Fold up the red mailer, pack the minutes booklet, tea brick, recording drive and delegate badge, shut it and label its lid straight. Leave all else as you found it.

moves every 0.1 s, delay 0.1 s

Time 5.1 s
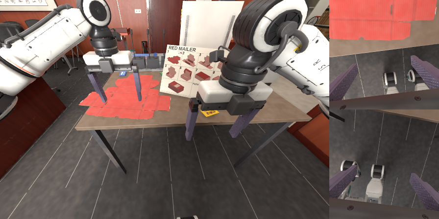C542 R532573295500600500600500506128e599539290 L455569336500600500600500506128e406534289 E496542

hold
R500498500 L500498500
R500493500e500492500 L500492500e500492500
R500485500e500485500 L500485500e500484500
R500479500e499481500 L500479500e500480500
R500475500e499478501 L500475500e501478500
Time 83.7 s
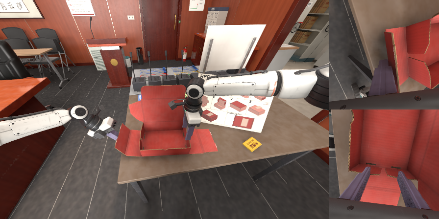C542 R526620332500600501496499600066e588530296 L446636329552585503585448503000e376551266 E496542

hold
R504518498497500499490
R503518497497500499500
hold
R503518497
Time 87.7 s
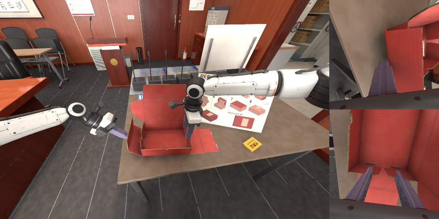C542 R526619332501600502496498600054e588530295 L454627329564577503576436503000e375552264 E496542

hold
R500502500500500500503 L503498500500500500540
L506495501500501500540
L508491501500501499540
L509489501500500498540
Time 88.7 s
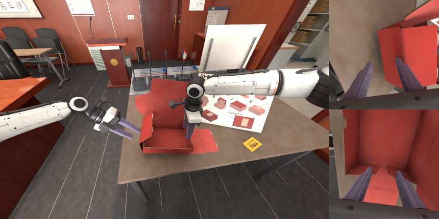C542 R526619333501600503496497600057e588530295 L463617329568574503573432503055e376551266 E496542

L520499502500500509500
L518504501499500516500e520480524
L515509500498501523500e530471532
L509512500499501528500e538473534
L502514501499500529500e545475532
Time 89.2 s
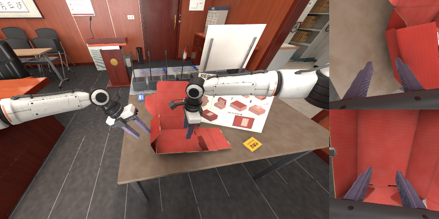C542 R526619332501600502496498600057e588530295 L472619329543590501590456503055e386541277 E496542

L499516501499499528500e549479529
L498518500501499527500
L498517501512499519500
L497515501524499510500
L496513501530500505500
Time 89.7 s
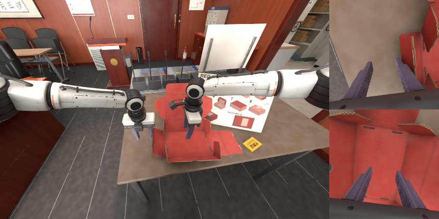C542 R526620332501600502496498600057e587530295 L471628330500599514600500504055e409532290 E496542

L499512502530500502500
L502509504526500500500
L502507505521500500500
L501504504513500500500
hold
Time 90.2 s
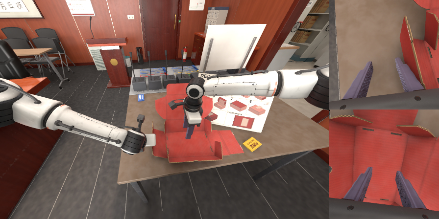C542 R526620332501600502496498600057e588530295 L471633331498582557600500504055e410535291 E496542

hold
hold
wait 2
R500499498498500500500 L499500499
hold
hold
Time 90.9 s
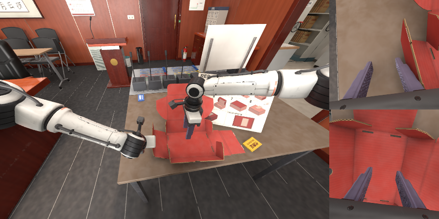C542 R526619332501600500496500600057e588530295 L471633331498581559600500504055e410537291 E496542

R500500500
hold
L500499500500500500460
L497499500500500500460
L493498500500500500460
L493497500
L495497500500500500460
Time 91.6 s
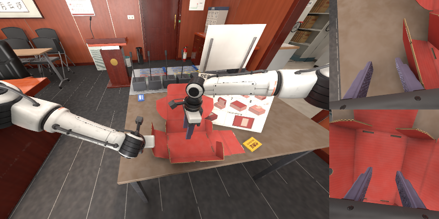C542 R526619332501600500496500600057e587530295 L469633331498581559600500504049e408536290 E496542

L497498500500500500472
L499499500
L500499500e504496501
Le503495501
L500499500
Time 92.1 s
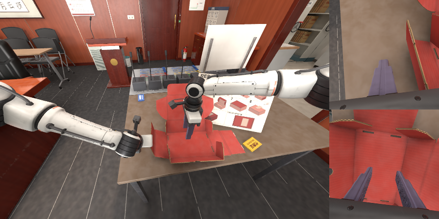C542 R526619332501600500496500600057e588530295 L468631331498581559600500504000e407535290 E496542

hold
L500500500
hold
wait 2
R506515496500500501500 L496488500
R513530493 L492474499
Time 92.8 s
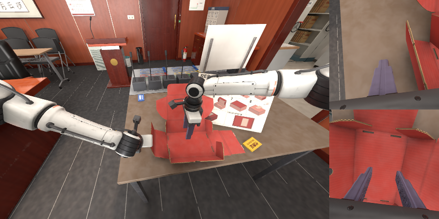C542 R526619332501600500496500600057e587530295 L468631331498581559600500504000e407534290 E496542

R519533491 L488462499
R522530491499500501500 L482456499497500499500e476466480
R517525493 L470462496487501496500
R509519496 L461471493478502491500e447480454
R502512499 L459479492475502487500e448507455
